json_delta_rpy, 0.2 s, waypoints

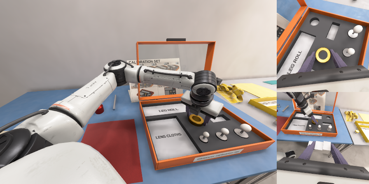R 431 -220 184, 49 54 -68, 74 -67 0, 67. L 577 93 53, 47 -5 -88, -10 -99 0, 65. Base. Head 45 30. Camera 134 64 398, 61 61 -50, 71 -71 0

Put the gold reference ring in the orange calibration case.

{"right": {"position": {"x": -0.7, "y": 0.4, "z": 2.1}, "rotation": {"roll": 0.2, "pitch": 0.1, "yaw": -0.2}, "grip": 0.44}, "left": {"position": {"x": 0.1, "y": 0.1, "z": 0.0}, "rotation": {"roll": 0.0, "pitch": 0.1, "yaw": 0.0}, "grip": 0.63}}
